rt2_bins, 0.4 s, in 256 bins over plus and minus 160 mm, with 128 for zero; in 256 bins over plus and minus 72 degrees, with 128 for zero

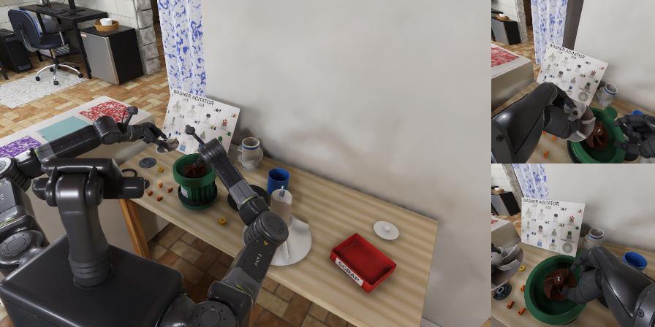R 662 124 226, 8 59 -80, 99 -13 1, 23, tips 15 20 125, 16 73 126, 6 44 74, -10 40 66, -22 39 60. L 640 264 289, 36 -65 -67, -87 -49 0, 11, tips 15 -29 124, 15 -66 125, 7 -45 62, -10 -43 56, -22 -42 51. Base. Camera -158 -365 928, 74 28 -61, 37 -93 2

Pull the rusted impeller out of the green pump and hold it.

0 131 130 126 127 128 128 194 128 128 128 128 128 128 128 128 128 128 128 128 128 128 128 128 128 128 128 128 128 255 128 128 128 128 128 128 128 128 128 128 128 128 128 128 128 128 128 128
